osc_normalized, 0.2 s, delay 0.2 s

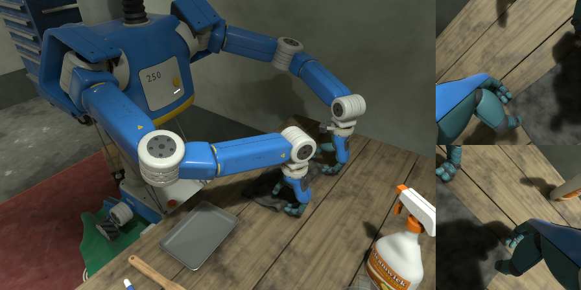R 560 13 46, -58 2 -81, 81 -2 -58, 42, tips 15 18 124, 21 76 125, 4 75 125. L 581 238 42, -64 2 -77, -76 3 64, 42, tips 15 -18 124, 21 -76 125, 4 -74 125. Base. Camera 809 -556 685, -53 62 -58, 79 61 -6

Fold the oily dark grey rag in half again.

[-0.016, 0.002, 0.113, 0.016, -0.064, 0.072, 0.14, 0.000, 0.000, 0.000, 0.000, 0.000, 0.000, 0.000, 0.000, 0.000, -0.022, -0.003, 0.113, -0.027, -0.070, -0.062, 0.15, 0.000, 0.000, 0.000, 0.000, 0.000, 0.000, 0.000, 0.000, 0.000, 0.000, 0.000, 0.000]
